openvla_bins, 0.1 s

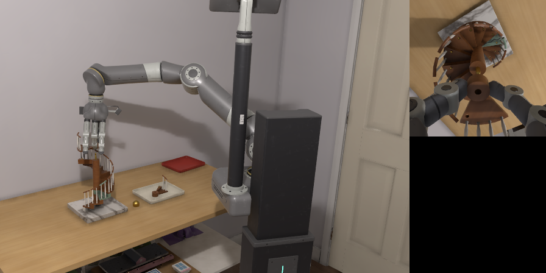R -455 27 1837, -8 96 26, 15 27 -95, 21, tips 0 -23 175, 30 101 173, 0 21 178, -30 100 174. Base. Camera 873, 4 -96 -29

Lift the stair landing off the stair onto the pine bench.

128 128 127 128 128 128 10 128 128 128 128 128 128 128 128 128 128 128 128 128 128 128
